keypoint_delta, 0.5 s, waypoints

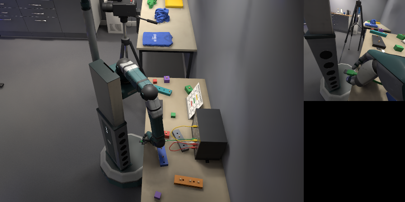R -39 1418 934, -53 85 3, 11 3 99, 15, tips 15 26 124, 15 68 126, 7 43 74. Base. Camera 1423, 1 73 69, 100 -2 0

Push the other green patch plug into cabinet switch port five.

R500498499504500509501500487t500507500i501489500m500500500 B501500500
